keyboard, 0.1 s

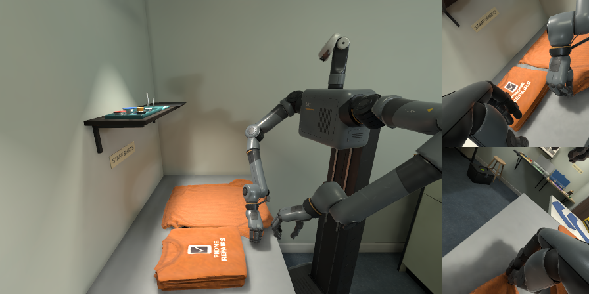R 160 706 802, 0 100 -1, 3 -1 -100, 0, tips 15 43 124, 24 50 125, 6 48 125, -13 48 121. L 228 519 619, -8 100 4, 93 9 -35, 28, tips 17 -24 124, 26 -69 125, 6 -69 125, -15 -69 121. Base. Camera 722, -1 29 96, 100 2 0

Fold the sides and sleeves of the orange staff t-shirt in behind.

L> x1
